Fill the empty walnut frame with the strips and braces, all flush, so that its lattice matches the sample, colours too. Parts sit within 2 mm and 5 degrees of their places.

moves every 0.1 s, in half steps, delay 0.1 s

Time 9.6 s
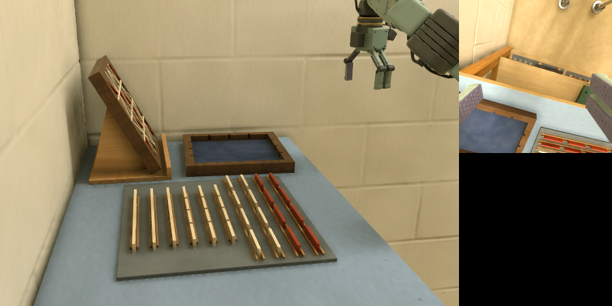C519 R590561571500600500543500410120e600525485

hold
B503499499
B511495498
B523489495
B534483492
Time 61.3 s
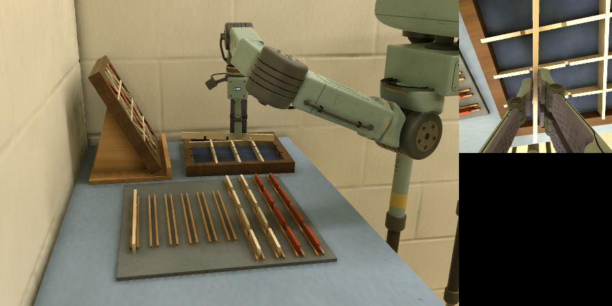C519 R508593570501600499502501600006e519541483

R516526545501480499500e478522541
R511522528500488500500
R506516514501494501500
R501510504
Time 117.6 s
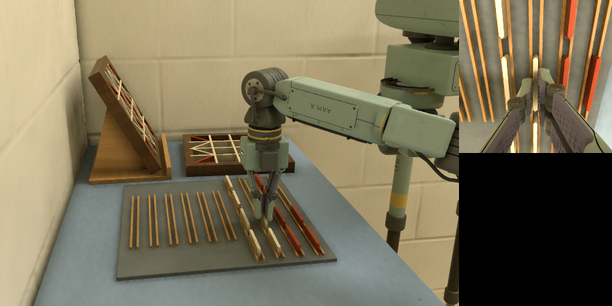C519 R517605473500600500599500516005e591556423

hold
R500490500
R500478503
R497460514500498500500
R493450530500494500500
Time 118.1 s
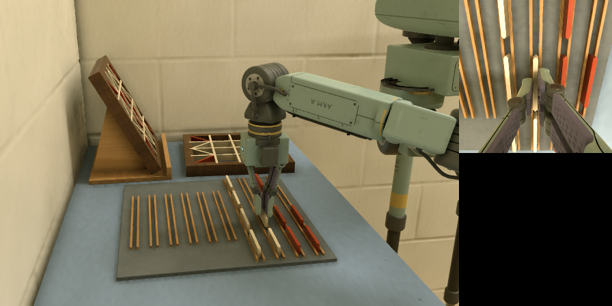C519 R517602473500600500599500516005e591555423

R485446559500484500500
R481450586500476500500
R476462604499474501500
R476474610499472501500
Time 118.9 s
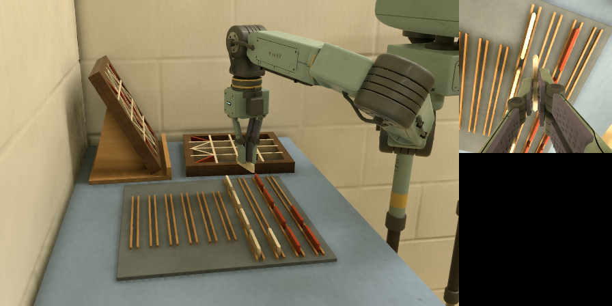C519 R508588513499600498587501550005e558538439

R475504614501470501500e396512565
R475508611501470501500e410498574
R476514613500470503500e411508578
R476520610500472503500e419510583
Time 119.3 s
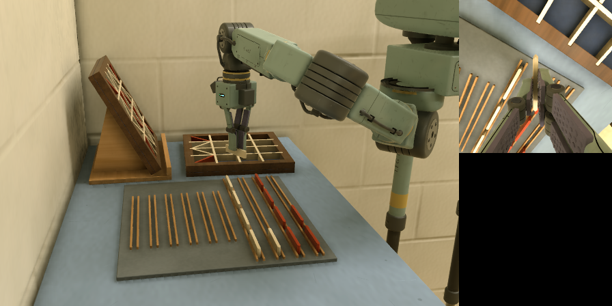C519 R503590537499600498574502567005e537539455

R479526593501476501500e438506574
R482526573501480501500e451516559
R488526548503488503500e460536536
R493526530501492501500e473534518
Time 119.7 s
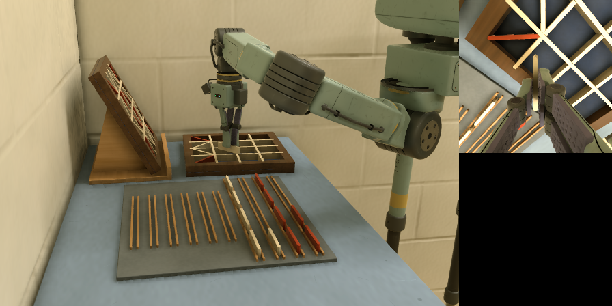C519 R500595553499600498564502577005e526543468

R497520514
R499512504
hold
hold
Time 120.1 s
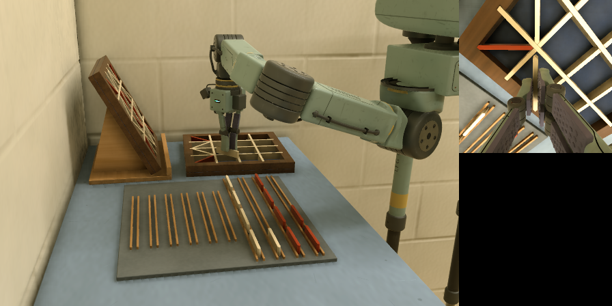C519 R499598555499600498562502578005e524545469

hold
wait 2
R499504501504500499500
R499506504506500497500
R499508501
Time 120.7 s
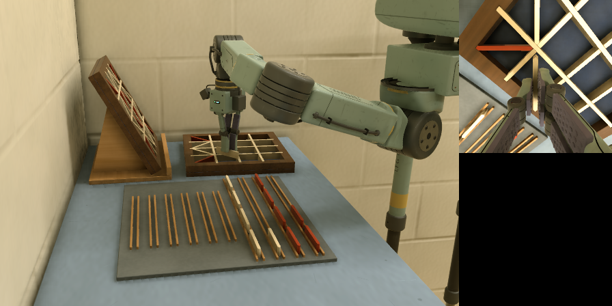C519 R499599555500600500562500578005e524547468

R500508500501500499500
R500510500
R500508500
R501508499
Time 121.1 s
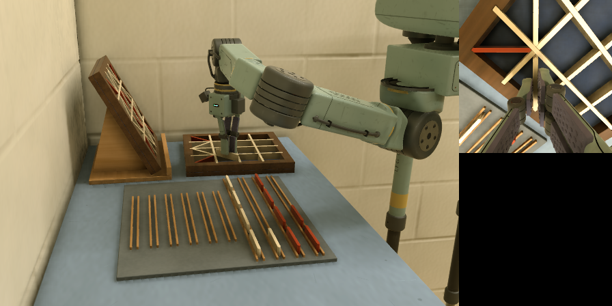C519 R499600555501600501562499578005e524548468

R501506499
R500512500
R500518500
R500518500
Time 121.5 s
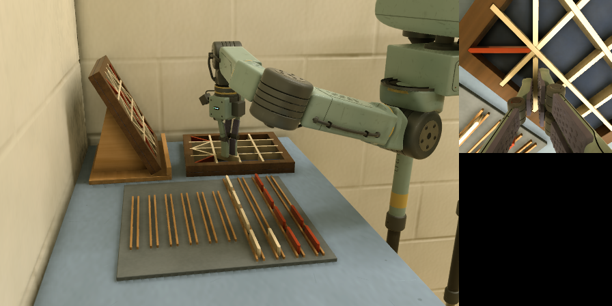C519 R499603555500600501562499578005e523549468

R500514500
hold
hold
R500502500500500500510
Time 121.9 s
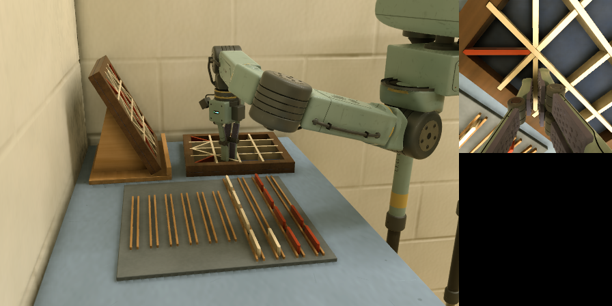C519 R499604555500600501562499578005e523549468

R500502500500500500503
hold
R500500500
hold
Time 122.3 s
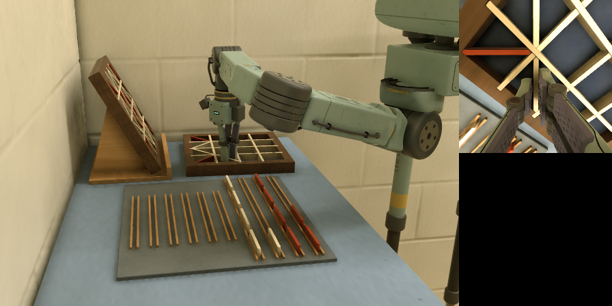C519 R499605555500600501562499578008e523549468

hold
hold
hold
R500490500
R501480499500500500510
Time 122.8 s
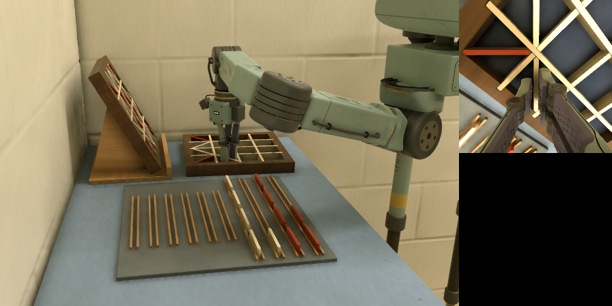C519 R499604555500600501562499578008e523549468

R504466487500502500500
R512458472500508500500
R525456445500514500500
R536460423500520500500
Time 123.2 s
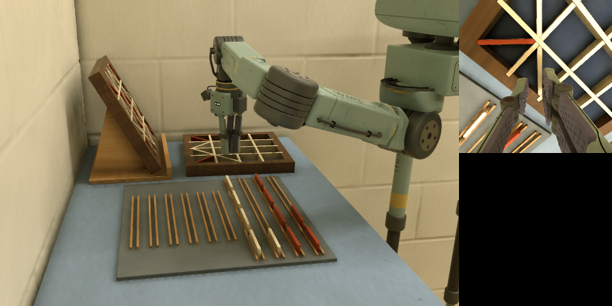C519 R502596549500600501566499575018e527546463

R541470410500524500500
R542480406499526499500
R543488404499526499500
R543492404499526499500e584504426
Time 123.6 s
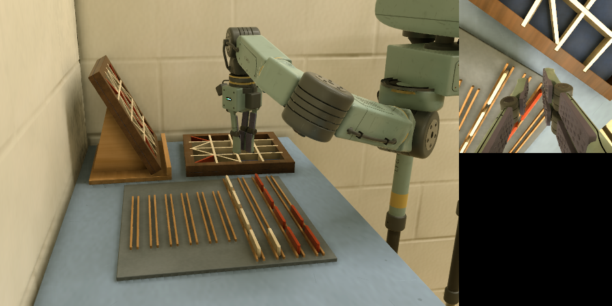C519 R510591530500600501578499562018e540549446

R545496403499526499500e594498430
R543498404499526499500e605490436
R543502404499526499500e607504440
R543504404499526499500e614502450
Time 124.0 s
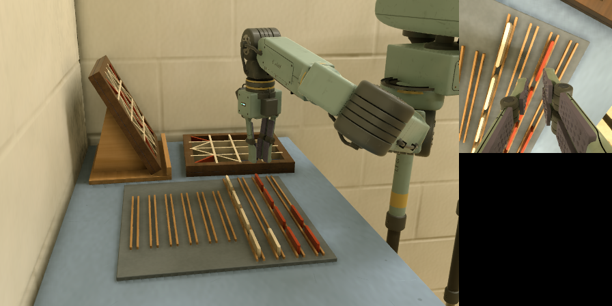C519 R519591510500600501588500547018e562549432

R543508404497526500500e623498457
R543512404497526500500e625502465
R542516409499526499500e619512473
R539522408499524499500e618514483
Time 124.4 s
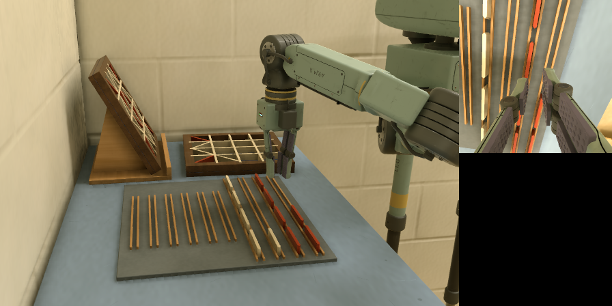C519 R528593491499600500596500529018e587550424

R536526420499520499500e609502494
R529526438499516499500e583502499
R519526456499512499500e551510501
R512524475500508500500
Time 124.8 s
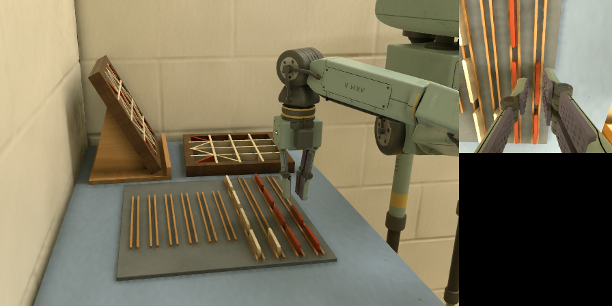C519 R534598478500600500598500518018e603551424

R504516487
R501510496
hold
hold
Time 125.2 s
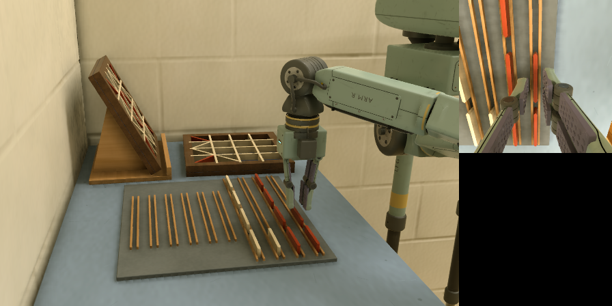C519 R535601476500600500599500516018e607555423

hold
R500510500
R500522500
R500522500
R500516500499500499482
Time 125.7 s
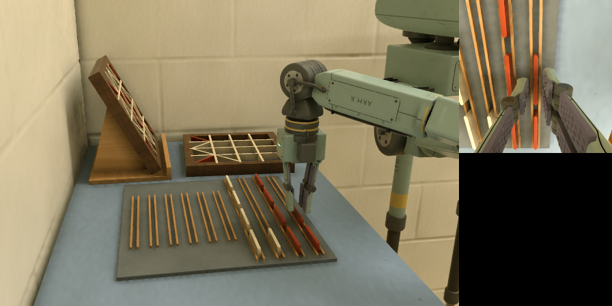C519 R535604476500600500599500516018e607556423

R500508500
R500506500
hold
hold
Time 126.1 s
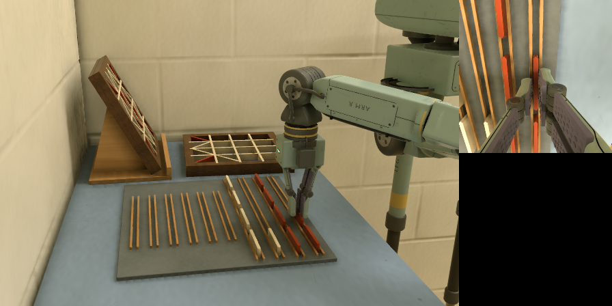C519 R535605476500600499599500516006e606556423

hold
hold
R501492501
R500480503
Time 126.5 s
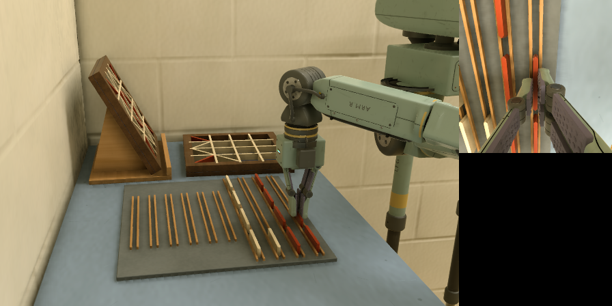C519 R535605476500600500599500516005e607556423

R494462511500498500500
R488452525500494500500
R480450554500488500500
R469454577500482500500
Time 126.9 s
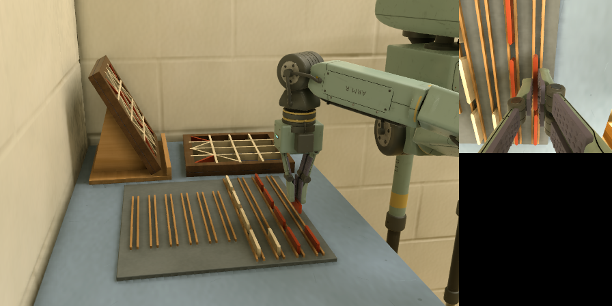C519 R533596481500600499598500520005e601549424

R462464596500478500500
R459474599501478501500e398448530
R459482601501478501500e378486527
R459486601501476501500e372498533
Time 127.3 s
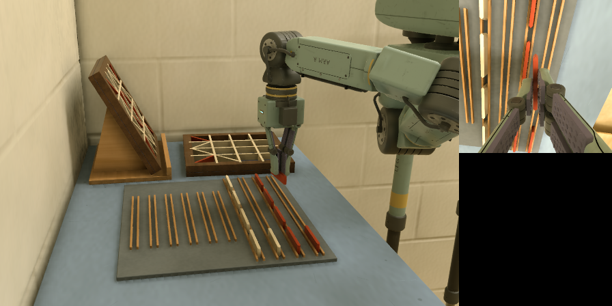C519 R525590501500600499594500535005e579538430

R459492604501476501500e374498545
R459494601501476501500e382496554
R461498600501478501500e385510560
R458500600500478503500e393504568
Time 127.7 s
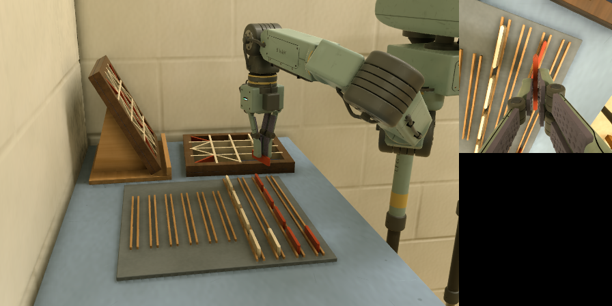C519 R517588522500600499586500550005e554538441

R459502601500478503500e397510575
R459504601501476501500e410502580
R461508600501478501500e416510583
R458512600501478501500e421516588
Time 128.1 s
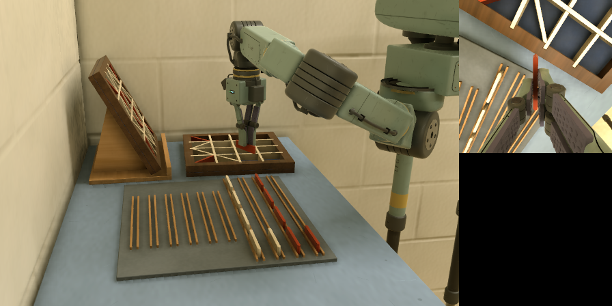C519 R508589543500600498577501564005e534539459

R459516599500478503500e435510588
R459520596500478503500e447500589
R467522583500480503500
R472526566501484501500
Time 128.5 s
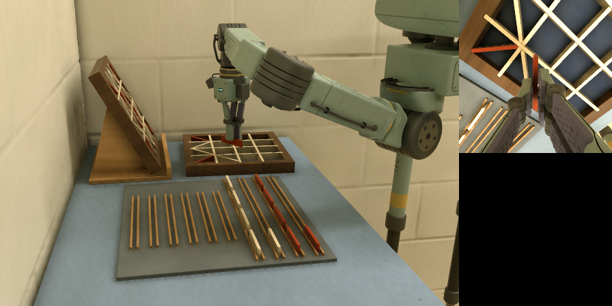C519 R501593563500600497566502575005e522540477

R480526545501490501500
R487524527501494501500
R493518513
R497510503
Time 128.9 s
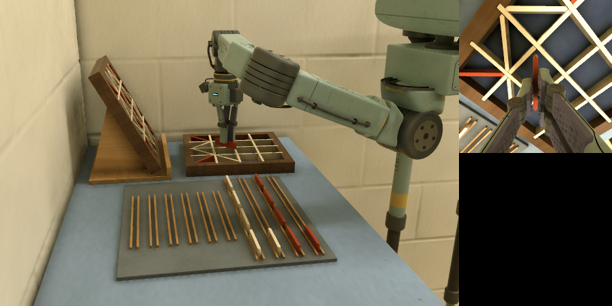C519 R498597570500600498562502578005e519541483

R499504499
hold
hold
R500500500
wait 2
R499506501504500499500
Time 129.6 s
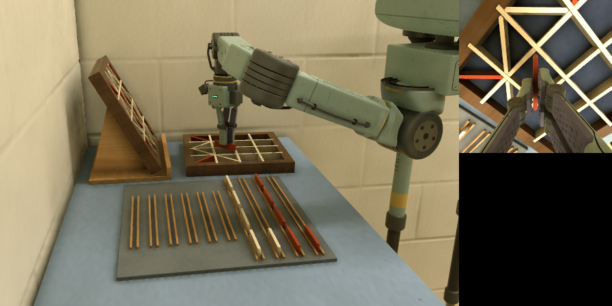C519 R498598570500600498562502578005e519542483

R497510503507500496500
R497512500
R500510500
R503508500
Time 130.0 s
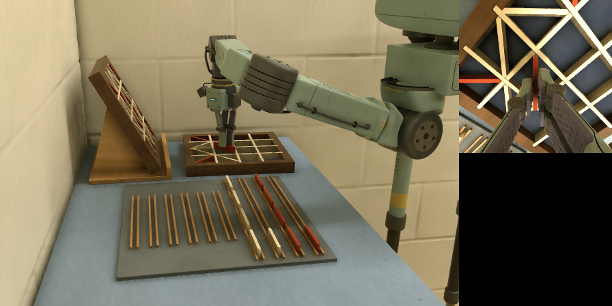C519 R497600570502600501562498578005e519544482

R501508499
R501512499
R500518500
R499518501
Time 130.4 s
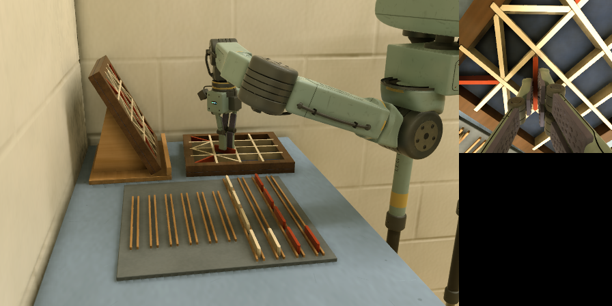C519 R498603570501600501562498578005e518545481

R500514500
R500506500
R500502500
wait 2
R500502500500500500510
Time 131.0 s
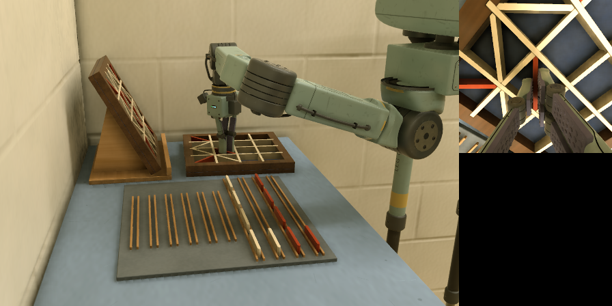C519 R498604570502600501562498578005e518546481

R500502500500500500503
hold
hold
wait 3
R500488500
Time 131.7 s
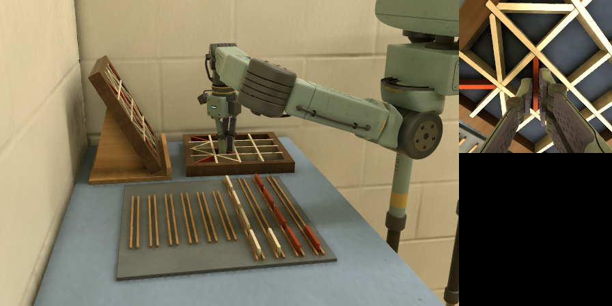C519 R498604570502600501562498578008e518546481

R501478496500500500510
R507466482500502500500
R515460461500506500500
R523458430500512500500
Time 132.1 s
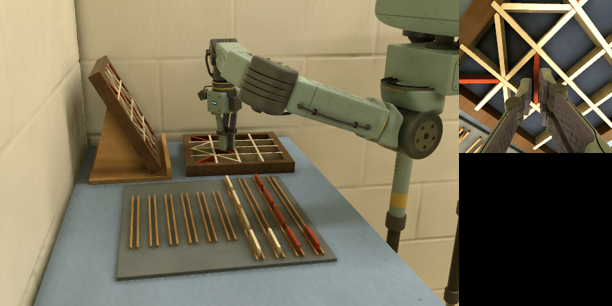C519 R499599568501600501563498578015e520543478

R532464404500518500500
R538474393500520500500
R538480390500520500500
R538486390499520499500e565522409
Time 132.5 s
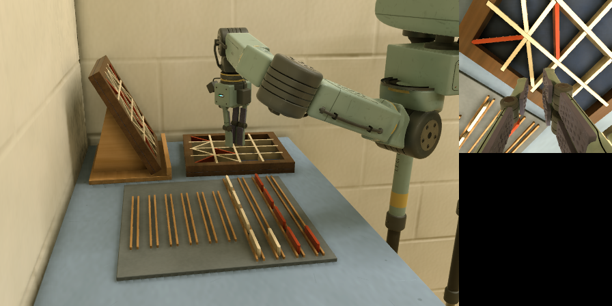C519 R505592548501600502572499569018e532543458

R538490390499520499500e569532410
R541494387499520499500
R539496389497520500500e591518419
R539500389497520500500e605506428
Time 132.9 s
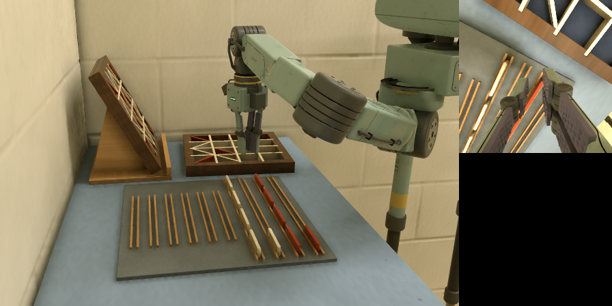C519 R513590525500600502581499558018e548549440

R538500390499520499500e618496435
R539502392499520499500e624498443
R539504389499522499500e632494455
R541506387499522499500e638494466
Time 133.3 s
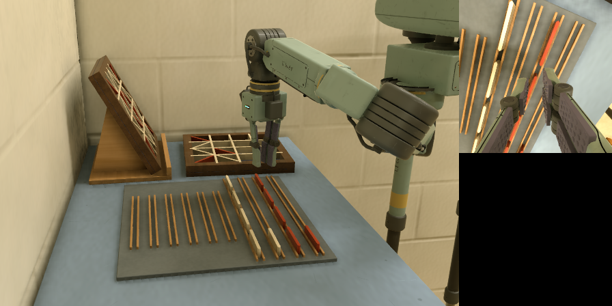C519 R520590505500600501588500548018e567549430

R538506390499520499500e628504476
R539510389499520499500e627510484
R539512389499520499500e625510493
R539516389497520500500e624502504
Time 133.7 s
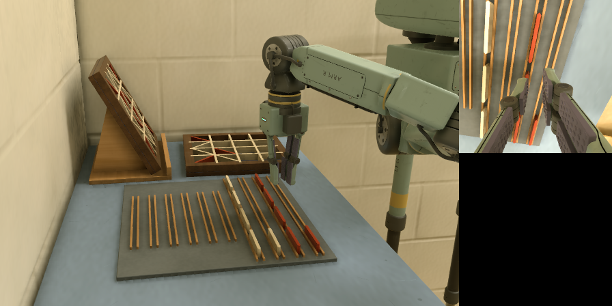C519 R529592479500600501595499532018e602551424

R536518394499518501500e605512510
R532524407497516500500e588504515
R525524425497514500500e565500515
R518522449499510499500e540504509
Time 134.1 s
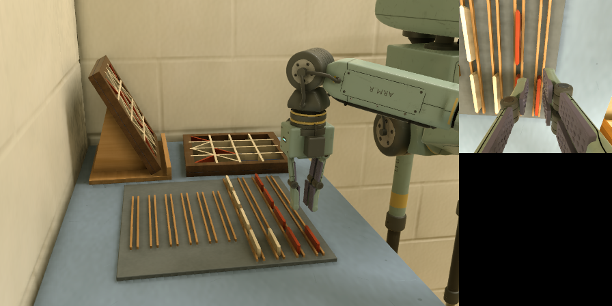C519 R537597459500600500598500520018e621552426

R510522468500506500500
R506518483
R501510493
R500504500
